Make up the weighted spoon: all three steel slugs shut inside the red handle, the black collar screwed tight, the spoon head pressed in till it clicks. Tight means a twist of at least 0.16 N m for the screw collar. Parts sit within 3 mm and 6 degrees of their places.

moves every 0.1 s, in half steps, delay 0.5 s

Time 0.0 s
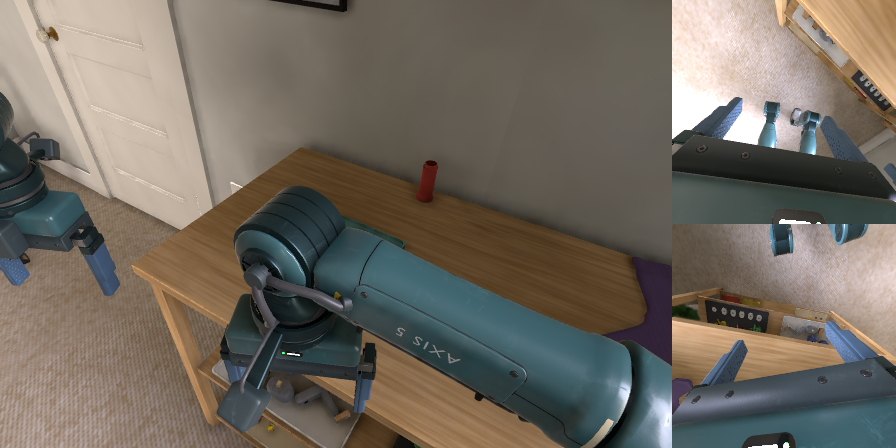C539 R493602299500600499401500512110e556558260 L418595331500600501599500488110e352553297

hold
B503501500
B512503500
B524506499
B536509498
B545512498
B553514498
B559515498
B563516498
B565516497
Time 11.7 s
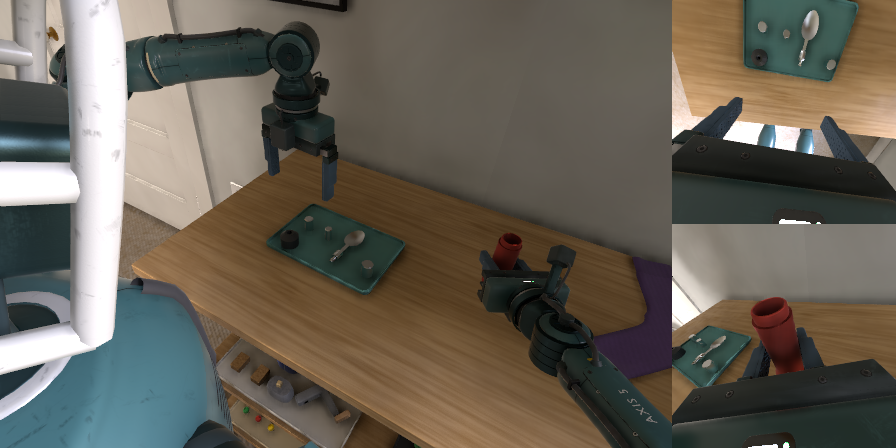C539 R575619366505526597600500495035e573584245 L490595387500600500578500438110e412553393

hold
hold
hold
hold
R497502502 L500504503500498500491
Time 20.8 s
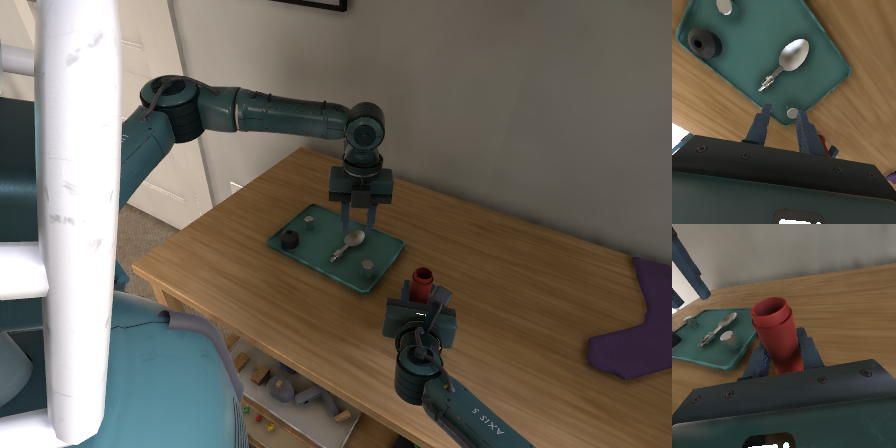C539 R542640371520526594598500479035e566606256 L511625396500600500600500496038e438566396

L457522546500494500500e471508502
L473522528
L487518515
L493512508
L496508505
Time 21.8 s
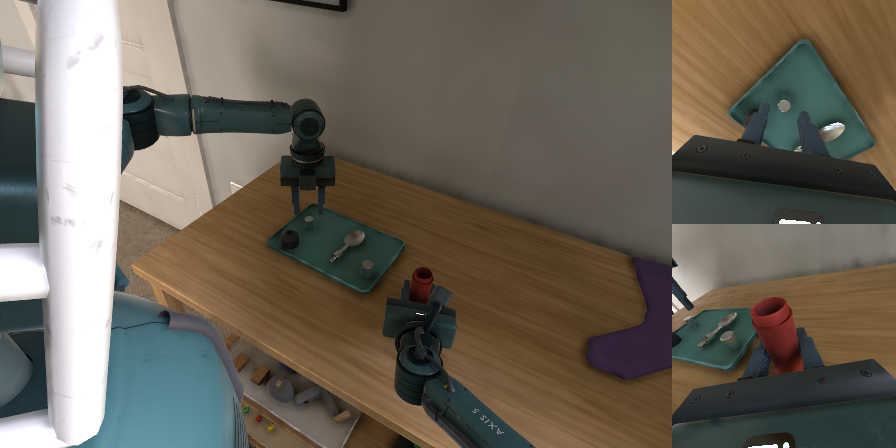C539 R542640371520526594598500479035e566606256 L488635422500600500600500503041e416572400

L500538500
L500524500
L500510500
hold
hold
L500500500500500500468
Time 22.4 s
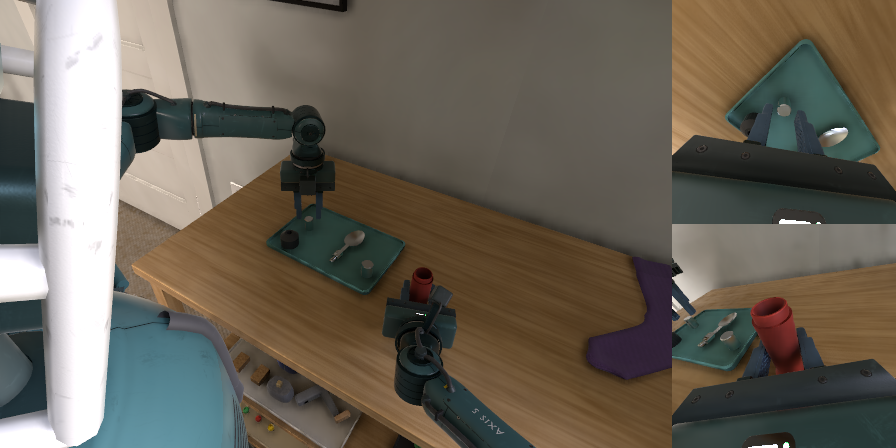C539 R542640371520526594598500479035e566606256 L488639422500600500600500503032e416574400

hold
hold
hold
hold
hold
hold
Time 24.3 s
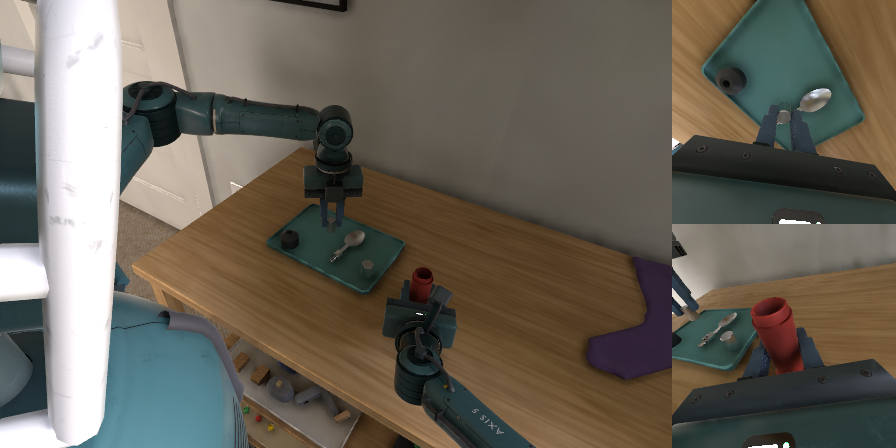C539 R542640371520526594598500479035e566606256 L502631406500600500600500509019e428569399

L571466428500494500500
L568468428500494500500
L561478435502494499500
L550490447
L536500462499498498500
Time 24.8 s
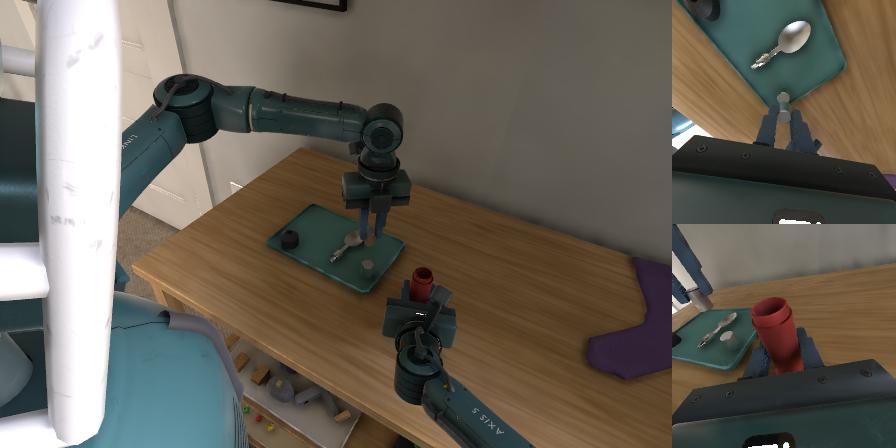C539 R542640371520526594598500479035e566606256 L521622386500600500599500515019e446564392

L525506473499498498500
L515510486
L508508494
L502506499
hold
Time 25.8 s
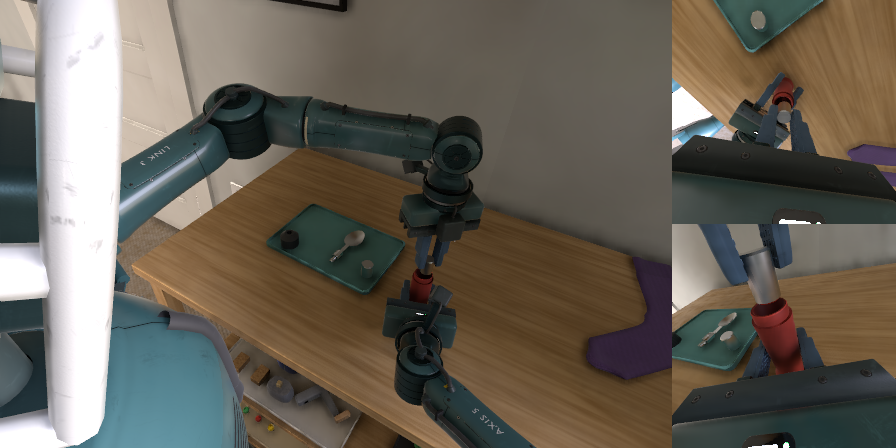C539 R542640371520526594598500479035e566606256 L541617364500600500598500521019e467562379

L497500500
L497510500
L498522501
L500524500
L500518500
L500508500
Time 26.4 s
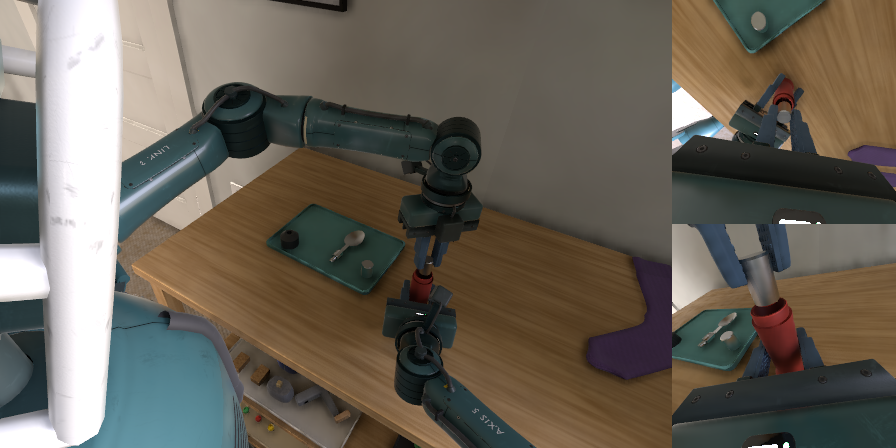C539 R542640371520526594598500479035e566606256 L540617365500600500598500521019e467562379

hold
hold
L500500500500500500512
hold
hold
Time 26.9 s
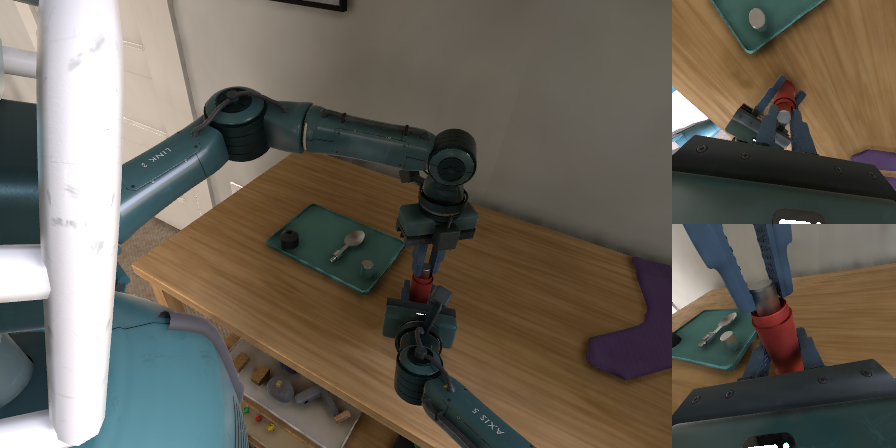C539 R542640371520526594598500479035e566606256 L540622365500600500598500521019e466564380

hold
L494496505500498500500
L482490516500494500500
L464490538500492500500
L442500559500488500500
L431522568500486500511e430502546
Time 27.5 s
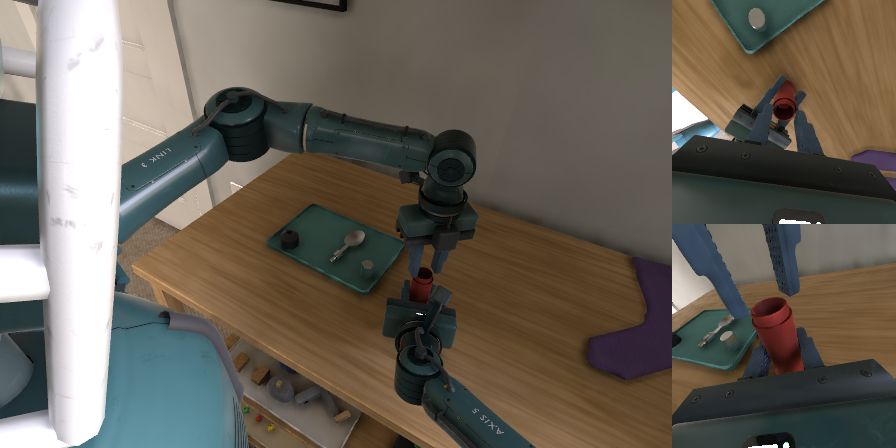C539 R542640371520526594598500479035e566606256 L540622365500600500598500521031e466564380

L433546564498486501500e433512541
L445558553498488501515
L459556542501490502500
L472544529501492502500
L482530516
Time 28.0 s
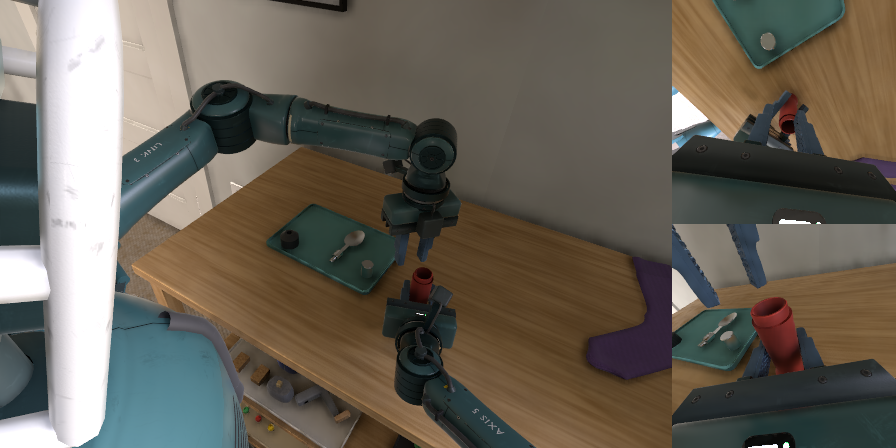C539 R542640371520526594598500479035e566606256 L533620372500600500596500526031e459563385

L490518510500498500500
L495508504500498500500
L498504501
hold
hold
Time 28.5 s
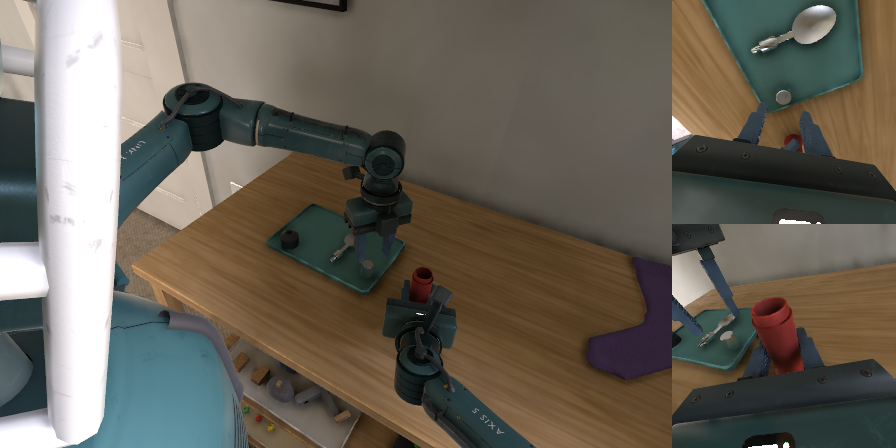C539 R542640371520526594598500479035e566606256 L520633385500600500593500536046e446568393

hold
L502518499500500500490
L503536500499500498500
L501536502
L500524500
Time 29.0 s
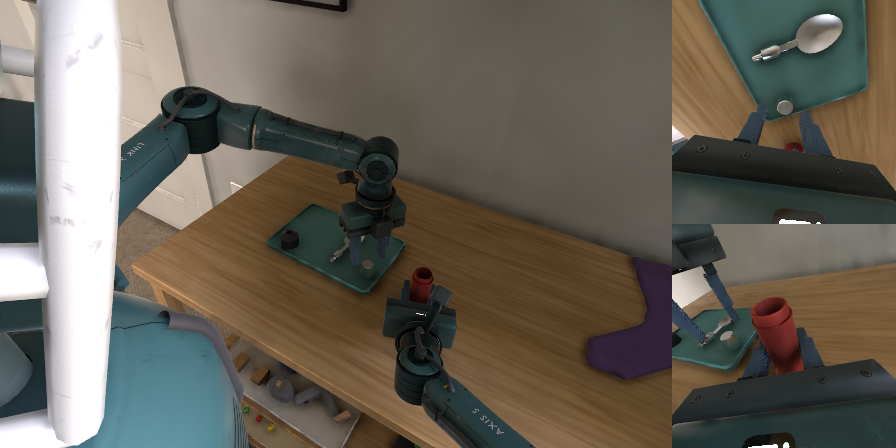C539 R542640371520526594598500479035e566606256 L519636386500600500593500538046e445570394

hold
L500504500
hold
L500500500500500500464
hold
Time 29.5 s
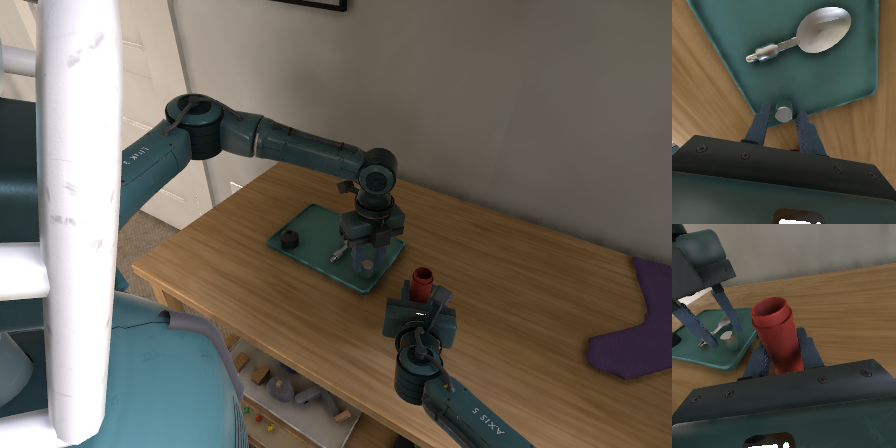C539 R542640371520526594598500479035e566606256 L519642387500600500593500538036e445572394

hold
hold
hold
hold
hold
hold
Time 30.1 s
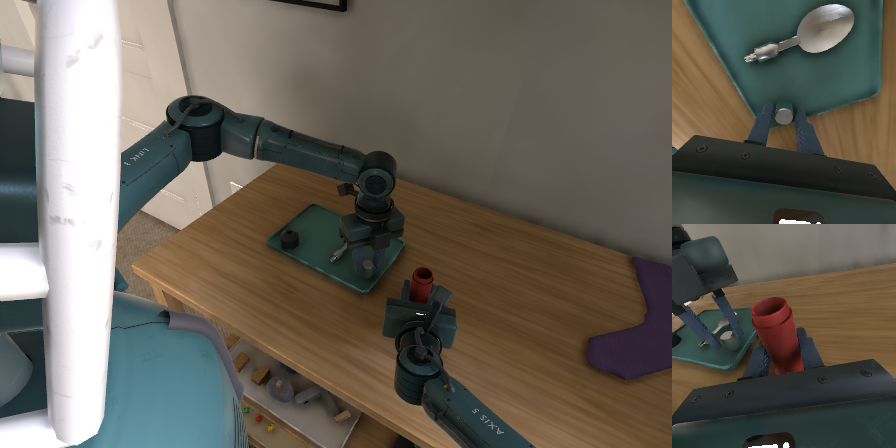C539 R542640371520526594598500479035e566606256 L519643386500600500593500538027e445573394

L506486495500498500500
L515468486500496500500
L526448475500492500500e526468485
L534436466500490500500
L540428460502490499500
L543428457500490500500
L544426459500490500500
L543432457500492500500
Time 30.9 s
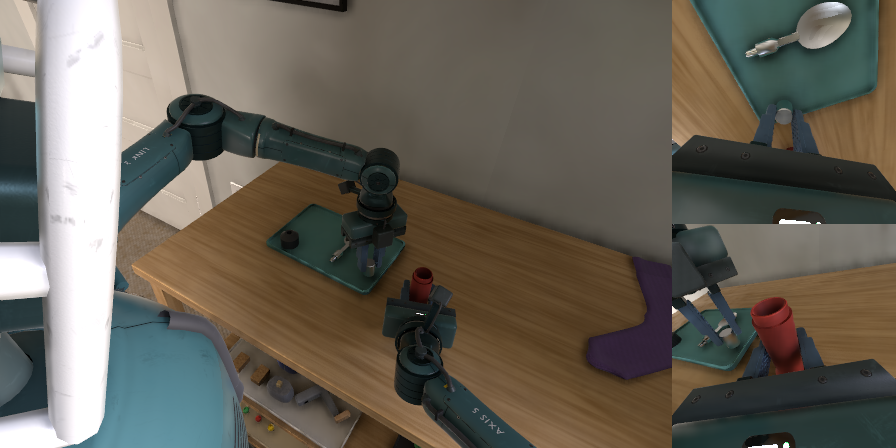C539 R542640371520526594598500479035e566606256 L520640385500600500592500539023e446572394

L541450458500492500500
L540472460500492500500
L533492467500494500500
L525504476500496500500e524496479
L515510486
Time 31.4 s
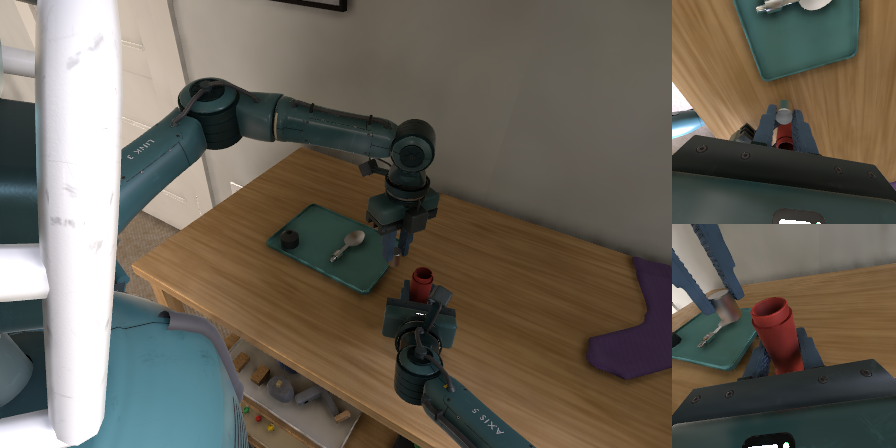C539 R542640371520526594598500479035e566606256 L530621375500600500588500547023e456563387

L506508495
hold
L500502500
hold
hold
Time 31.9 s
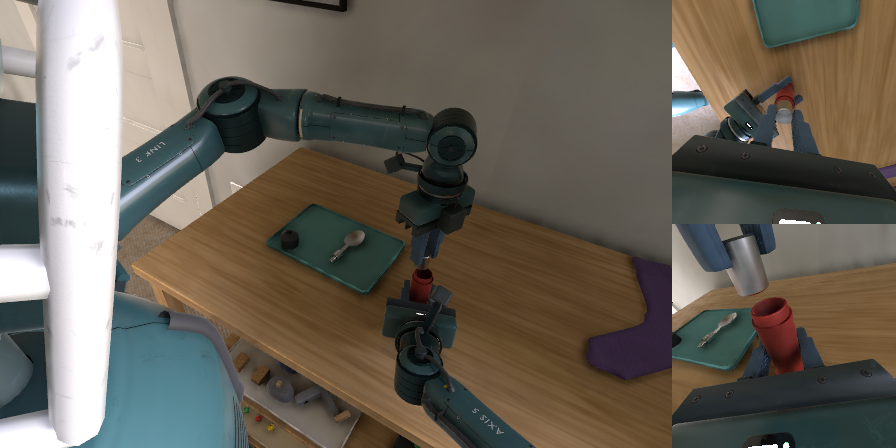C539 R542640371520526594598500479035e566606256 L539615365500600500585500552023e465560379

hold
L502502499
L502506499
L502508499
L500508500
L500512500
L500518500
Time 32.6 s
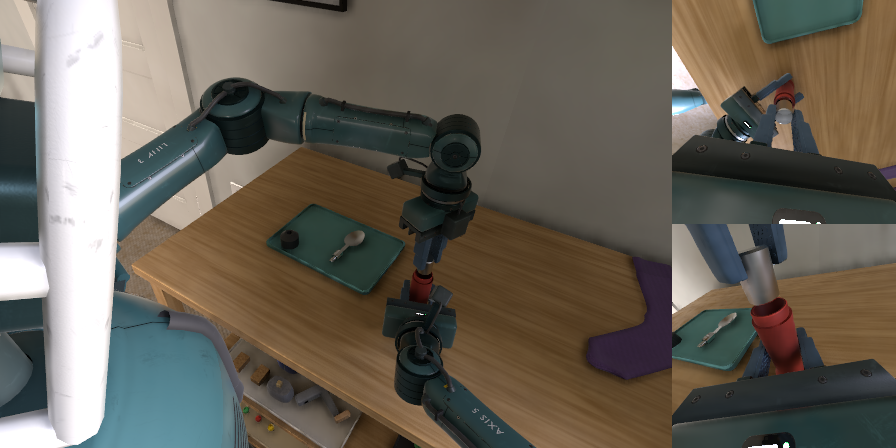C539 R542640371520526594598500479035e566606256 L540616364500600500585500553023e466560379

L500518500
L500516500
hold
hold
hold
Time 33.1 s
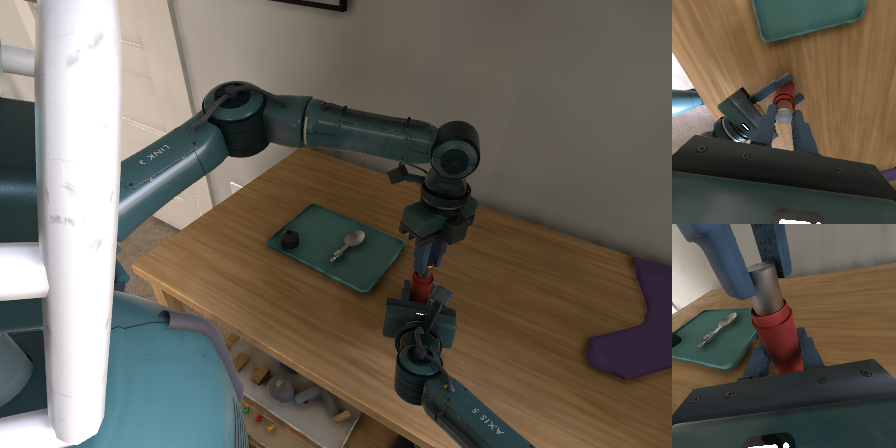C539 R542640371520526594598500479035e566606256 L541619364500600500585500553023e467562379

L500500500500500500512
hold
hold
hold
L494496505500504500500
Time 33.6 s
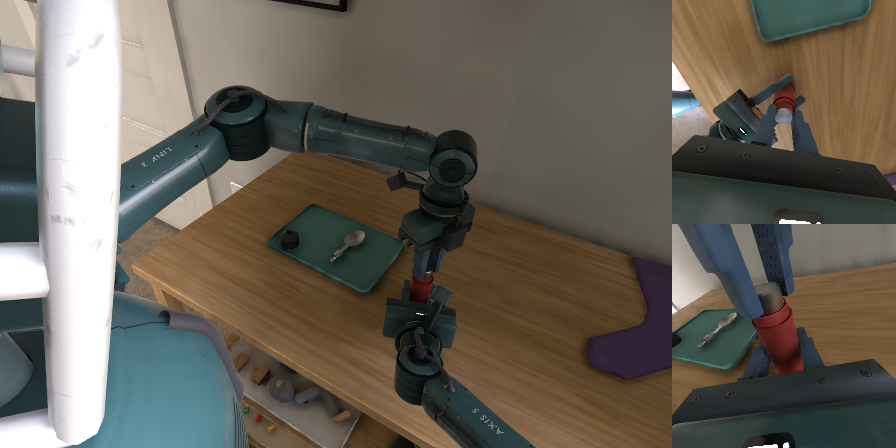C539 R542640371520526594598500479035e566606256 L541622364500600500585500553023e467563379

L481490512500514500500
L461488528502524499500
L436494544500534500500
L420502556500540500505e418496550
L415510560500542500500e415502547
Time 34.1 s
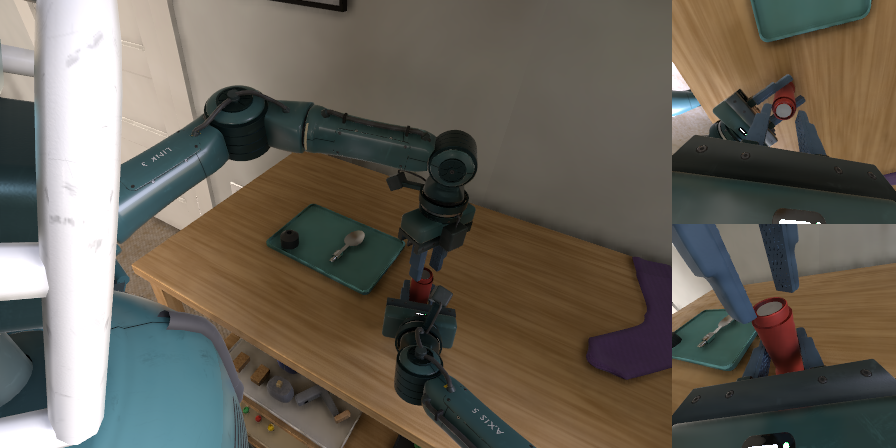C539 R542640371520526594598500479035e566606256 L540622364500600500585500552035e467563379

L415516557500540500507e413506541
L415520557498540501500
L417520559498542501505
L417520559500542503500
L415520557501542502505
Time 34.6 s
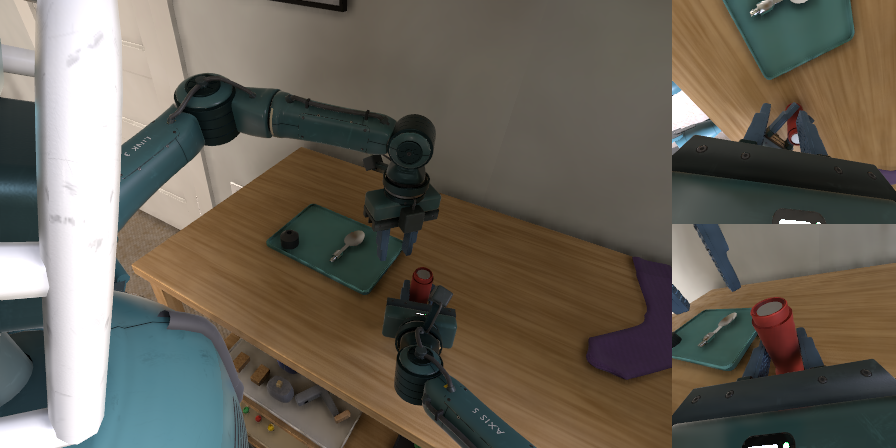C539 R542640371520526594598500479035e566606256 L526621375501600501596499527040e454562388

L415522557500540500500
L415522557500540500505e415516507
L417520559501542502500e420512501
L425520553501538502503e430514498
L439522542500532500500e446512496
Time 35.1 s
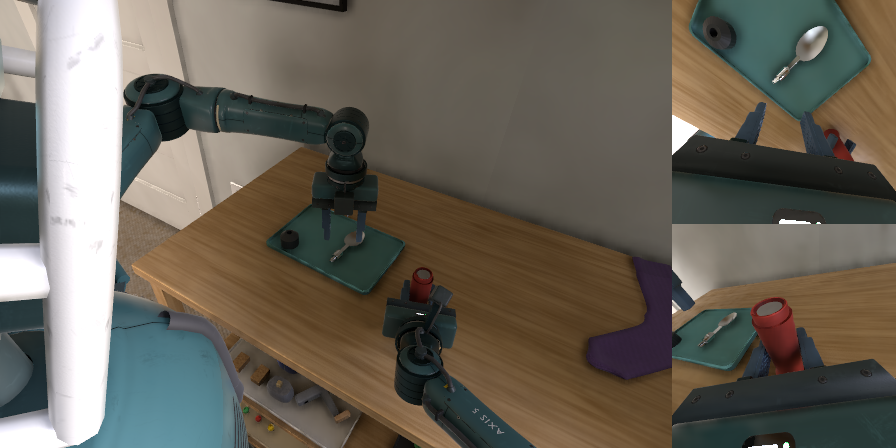C539 R542640371520526594598500479035e566606256 L504626391500600500599500489054e431566397

L461522528500524500500e465510497
L478520517500516500500
L487516510500508500500
L494510505
L498504501501502502500
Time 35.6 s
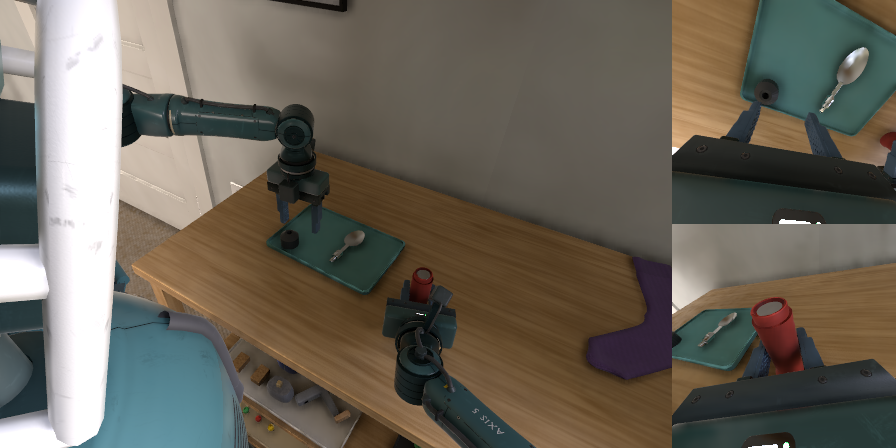C539 R542640371520526594598500479035e566606256 L483631406501600500589500455062e409571399

L500502500
hold
hold
L499526498498500501490
L499550498
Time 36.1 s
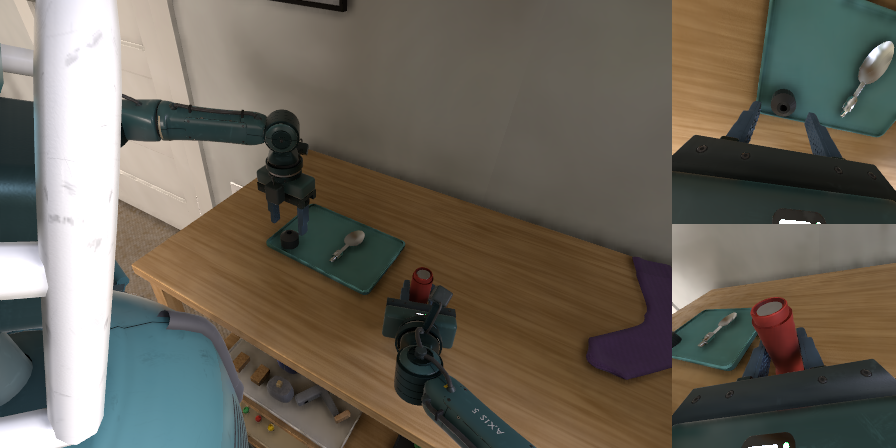C539 R542640371520526594598500479035e566606256 L478635409501600500584500446062e403573399

L498552501497500500500
L500534500
L500516500
hold
hold
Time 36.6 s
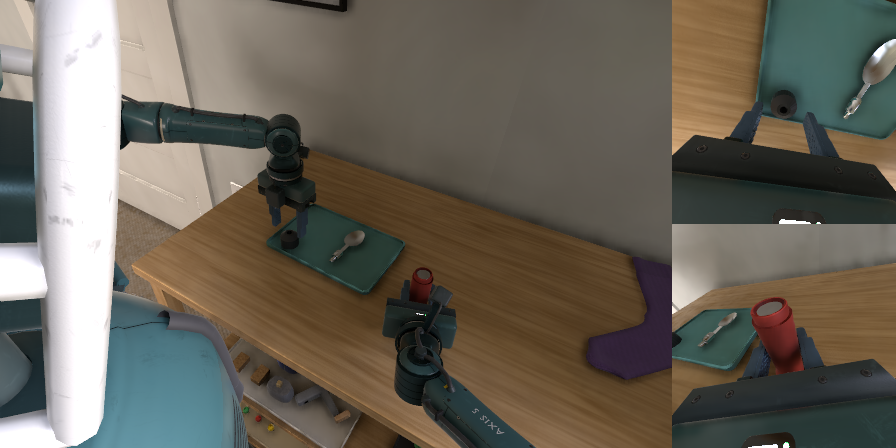C539 R542640371520526594598500479035e566606256 L478639409500600500584500445053e404574399

L500500500500500500460
L500500500500500500460
L500500500500500500460
L500500500500500500460
hold
hold
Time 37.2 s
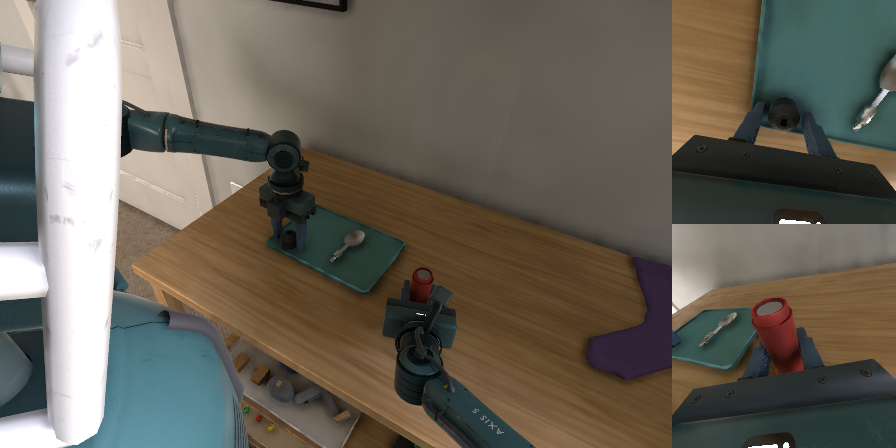C539 R542640371520526594598500479035e566606256 L478645409500600499584500445052e404577399

L510484493500488500500
L522466486500474500500
L545458470501460502500
L566460455501452502500e558472503
L579460445500448500500
L580462444500448500500
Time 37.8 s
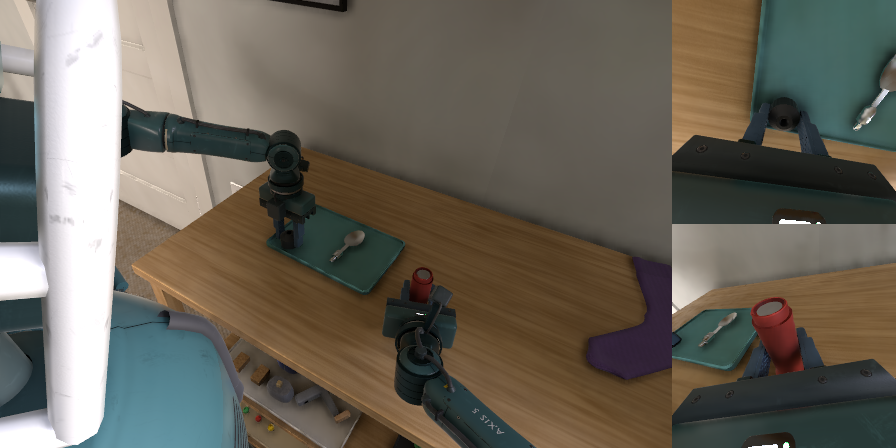C539 R542640371520526594598500479035e566606256 L478645409500600499584500445039e404577399

L581464445500448500500
L583464444502446499500
L583464444502446499500e582476482
L585464443500446500500e585472476
L583464444500448500500e585474470
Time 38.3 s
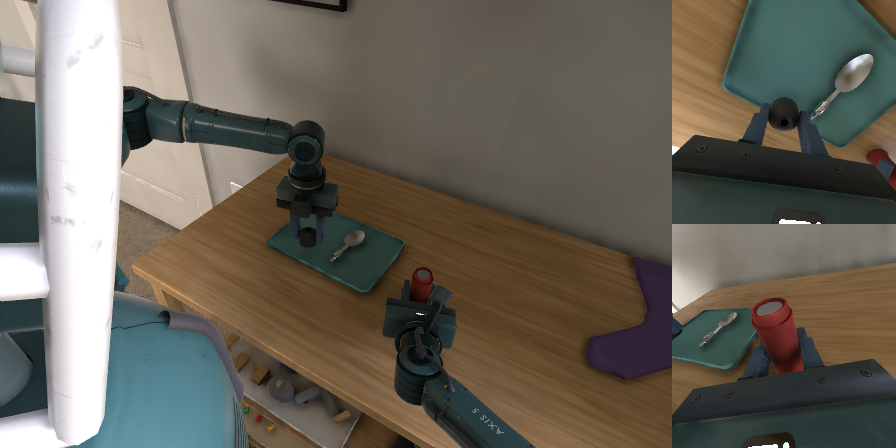C539 R542640371520526594598500479035e566606256 L491635400500600500598500478039e416571400

L583464444500448497500e582478465
L582464442500446497500e580480459
L581466445500448500500e579480452
L573478451500454500500
L560492459502462499500
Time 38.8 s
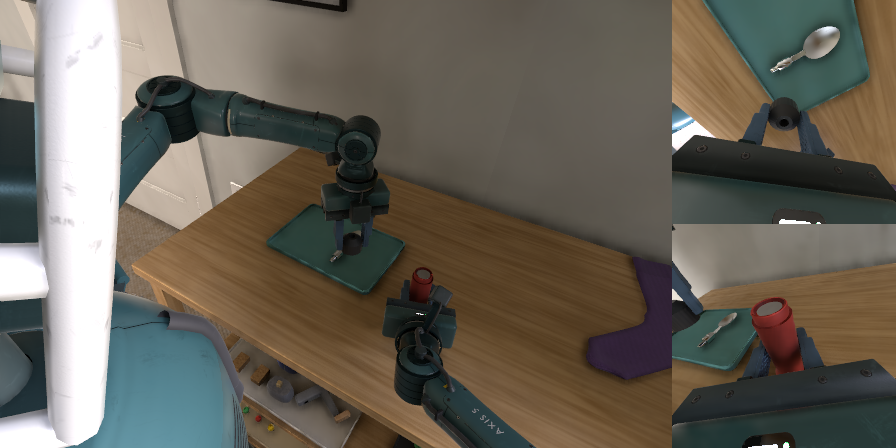C539 R542640371520526594598500479035e566606256 L512626384500600500596500527039e438566396

L542502470500472497500
L530506480499480498500
L517508489
L509508496500496500500
L502506499
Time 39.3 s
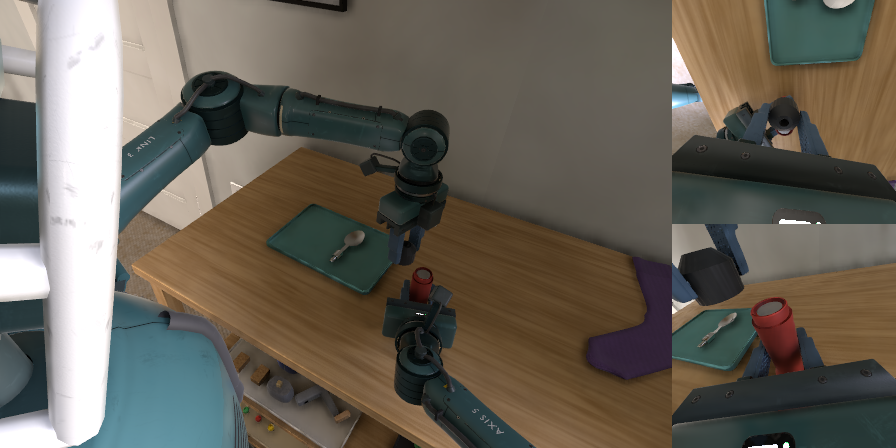C539 R542640371520526594598500479035e566606256 L533617370500600500574500567039e459560384

L500504500
hold
hold
hold
L498504501
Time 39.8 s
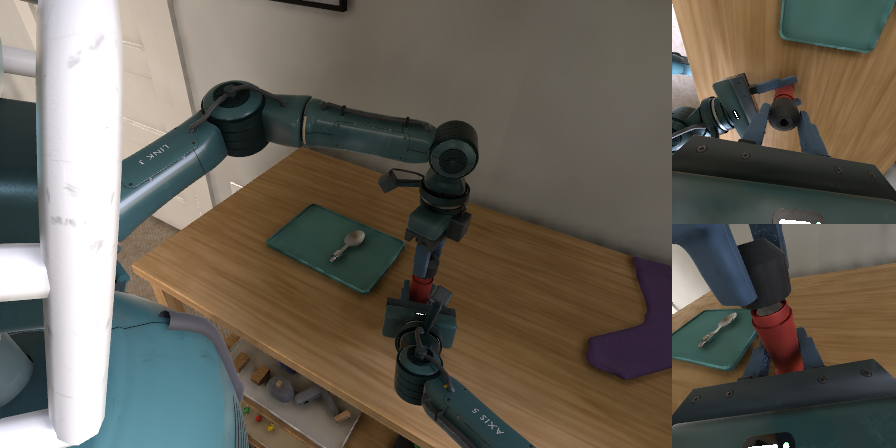C539 R542640371520526594598500479035e566606256 L541619365501600500562500578039e466562379

L497508502
L498510501
L500508500
L500506500
L500506500
L498506501
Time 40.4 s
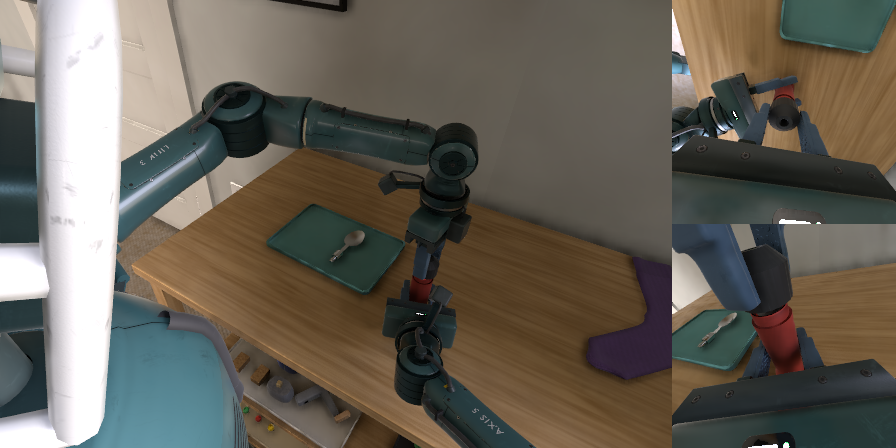C539 R542640371520526594598500479035e566606256 L541619365501600500562500578039e466562379

L498506501500508500500
R497502500500496500500 L500508503501548502500
R497502500500490500500 L501508502501592502500e504510499
R497502500500486500500 L501508502500616500500e501508502
R496502498499486498500 L498508501500622500500e500510503
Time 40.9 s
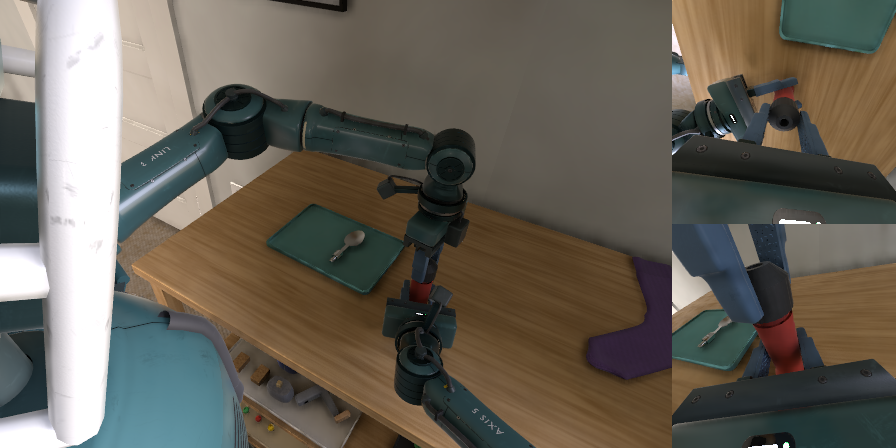C539 R542640371520526594598500479035e566606256 L540621365501600500562500578039e466563380

R494502499499486498500 L498508501500622500500e502514503
R494502499499486498500 L498508501500620500500e501516504
R494502499499486498500 L500508500500620500500e500510503
R494502499499486498500 L500508500500622500500
R495502496499484498500 L500508500501622502500
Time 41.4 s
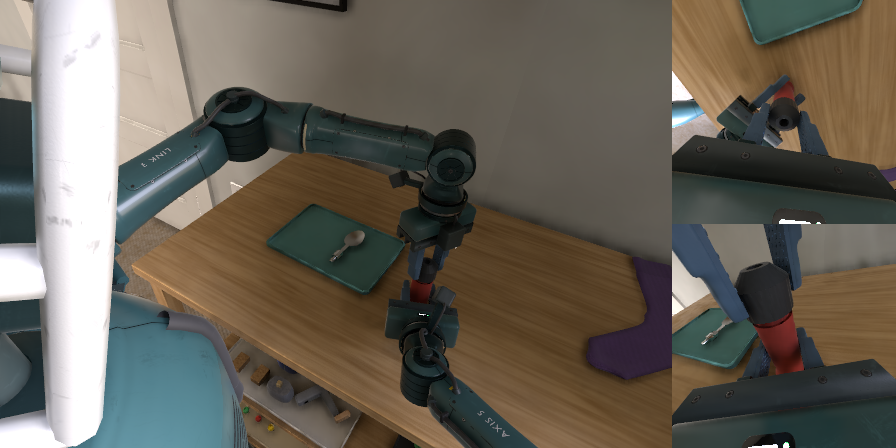C539 R542640371515526596599500484035e567606255 L541622365501600500594499534039e466564380

R495502496499484498500 L500508500500622500500
R496502498499486498500 L501508502500622500500e501510502
R494502499499486498500 L501508502500622500500e504506499
R494502499499486498500 L501508502500620500500e503510500
R494502499499486498500 L500508500500622500500e501512502
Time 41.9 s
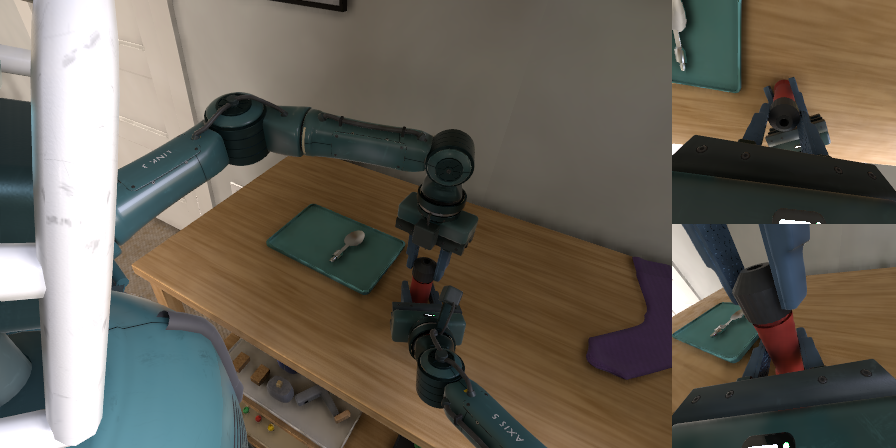C539 R541640371504525597600500496035e568604252 L540622365501600500574499432039e466567381

R494502499499486498500 L500508500500622500500e503508500
R494502499500486497500 L500508500500622500500e503508500
R494502499500486497500 L500508500500622500500e503508500
R496502498499486498500 L500508500500622500500e503508500
R496502498499486498500 L502508499500622500500e503512500
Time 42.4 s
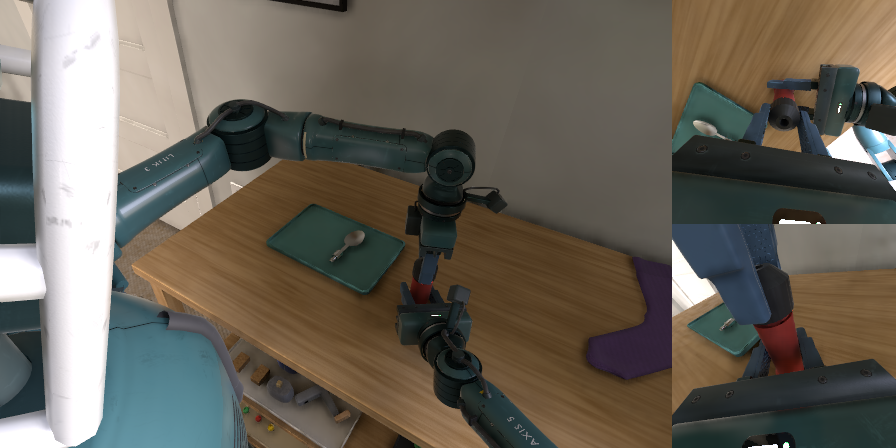C539 R540640371492526596600500508035e568604251 L540622365501600500474500404039e467569381

R496502498500486497500 L502508499500620500500e503512500
R496502498500486497500 L500508500500620500500e497508502
R496502498500486497500 L501508502500622500500e498506501
R496502498499486498500 L501508502500622500500e503508500
R496502498499486498500 L501508502500622500500e503508500
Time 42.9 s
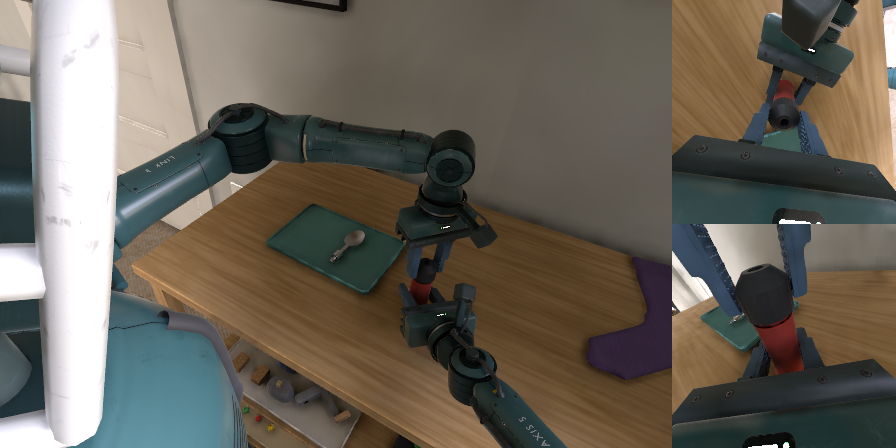C539 R539640371480526595598500520035e568604250 L540622365501600500402501480039e467570381

R496502498500486497500 L501508502500622500500e498506501
R496502498500488497500 L501508502500614500500
R499502498500492497500 L501508502500572500500
L501508502500528500500
hold
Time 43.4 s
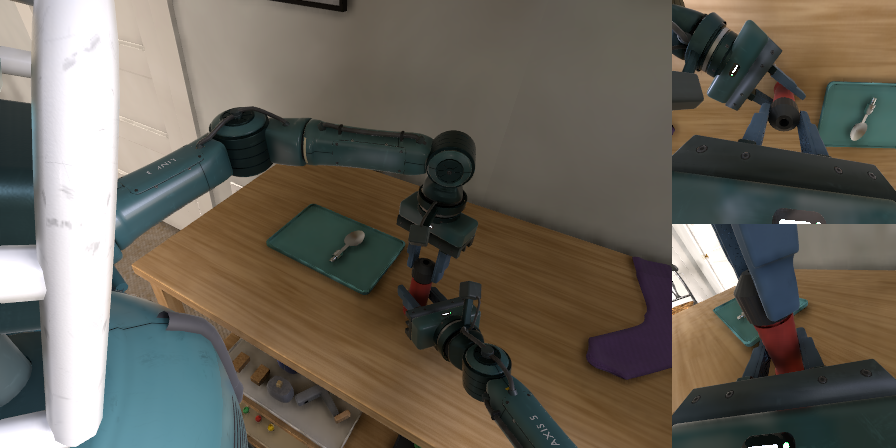C539 R538640371469526592595500532035e568605249 L540622365501600500437500577039e467572381

hold
R500502500502504499500 L501508502500450500517
R501502502502510499500 L501508502500400500500
R503502500500514500500 L501504502500378500500e496496501
R504502502500514500500 L500498500499378498500
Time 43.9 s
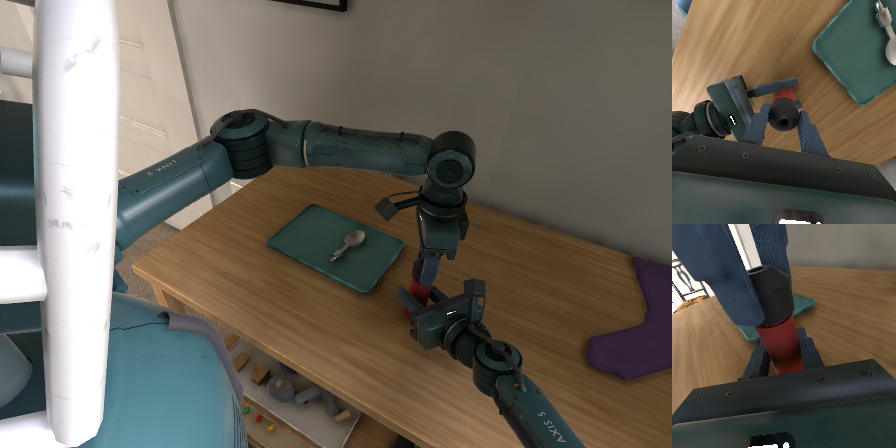C539 R538640370462526589592500539035e567606250 L540622365501600500507499600039e467573381

R504502502500514500500 L500500500500378500500e497488500
R504502502500514500500 L500502500498378501500
R504502502500514500500 L501500502500376500500
R504502502500514500500 L500500500500376500500
R504502502500514500500 L500500500500378500500e497492500
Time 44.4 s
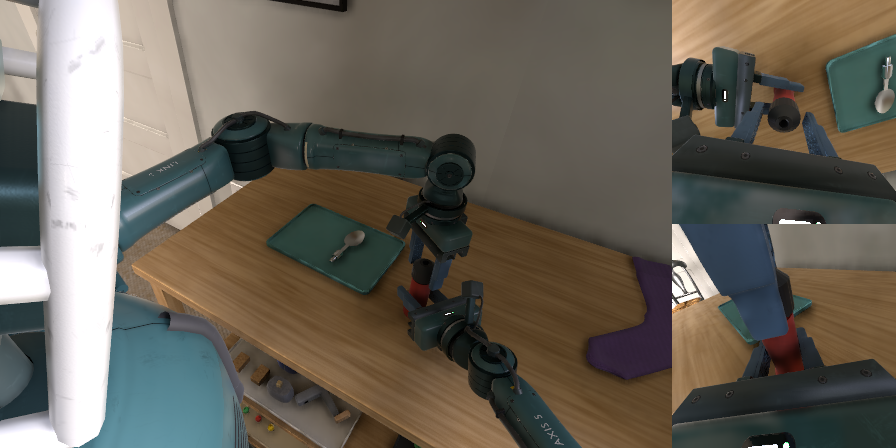C539 R538640370467526591594500534035e568606249 L541623365501600501453500588056e467573381

R504502502500514500500 L500500500500378500500
R504500502500514500500 L498500501500376500500
R505500504500514500500 L500500500498376501500e499492498
R505500504502514499500 L500500500498378501500
R504500502502514499500 L500500500500378500500
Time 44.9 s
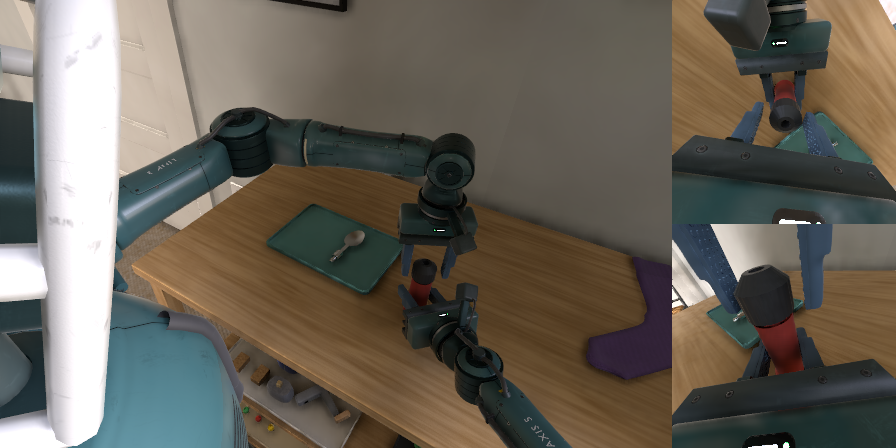C539 R539640371478526594597500523035e568604249 L540623365501600500400501495056e467572381

R503500500500514500500 L500500500500376500500e497490500
R503502500500514500500 L500500500500376500500
R503500500500514500500 L500500500500378500500
R503502500500512500500e500496510 L500502500500378500500e499494498
R503502500500512500500 L501500502500376500500
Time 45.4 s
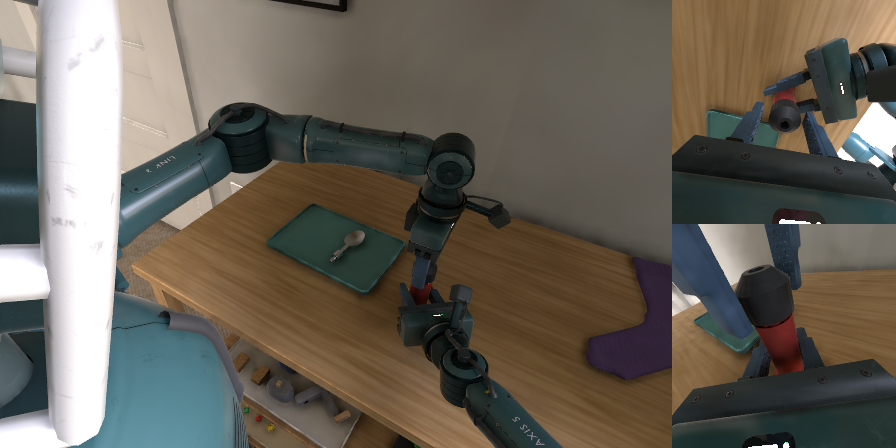C539 R540640371489526596599500511035e568604250 L540623365500600500461500408056e467570381

R503502500500514500500 L500498500499376498500
R503500500500514500500 L500500500499378498500e502488499
R503500500500512500500 L500500500500378500500
R503500500502512499500 L500500500498376501500
R503500500500514500500 L500502500500376500500e502488496
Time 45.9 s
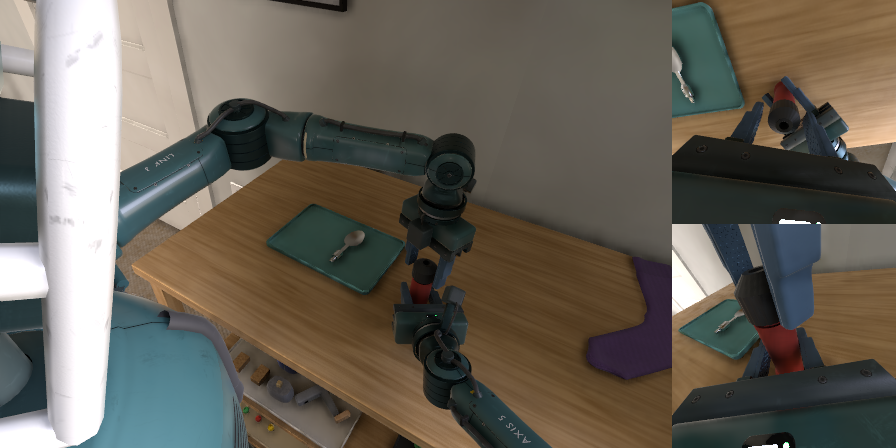C539 R540640371501526597600500499035e568603252 L540623365500600501566500425056e467568381

R503500500500514500500 L500500500500378500500
R503500500500512500500 L500498500500386500460
L500500500500426500460
L500500500500472500460
L500500500500496500460
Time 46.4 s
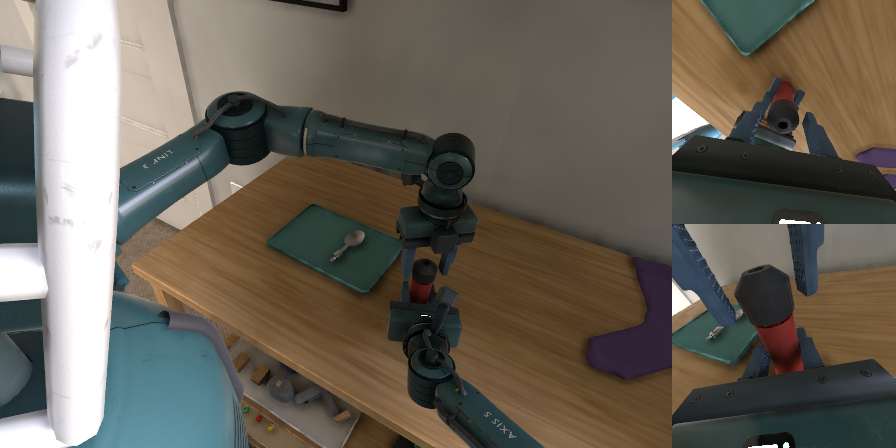C539 R541640371512526596599500487035e567604254 L540623365501600500596499527056e466566380

L500500503500500500460
hold
hold
hold
R500500500502496499500 L501502502500550500500e502500499
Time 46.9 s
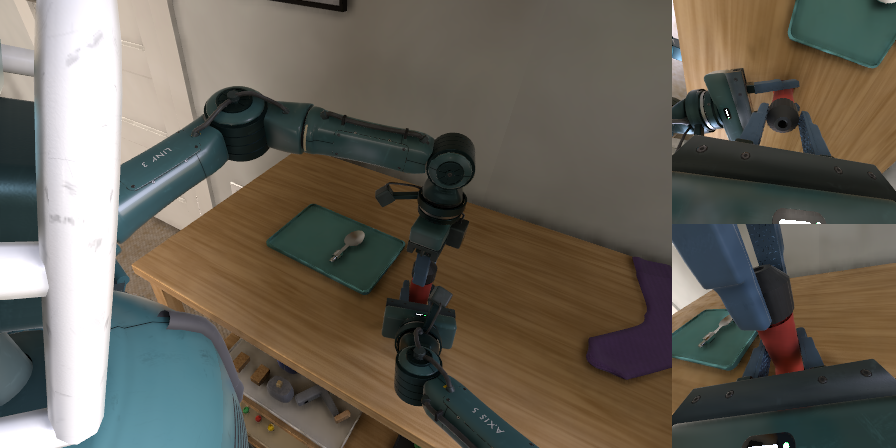C539 R542640371520526594598500479035e566605256 L540623365500600500550500587040e466564380

R497500500502490499500 L501502502500600500500
R497500500502486499500 L500502500502622499500
R494500499500486500500 L500502500502624499500e498510504
R496502498500488500500 L500502500500624500500
R496502498500486500500 L501502502500624500500
R497502500499486498500 L501502502500624500500e503508500
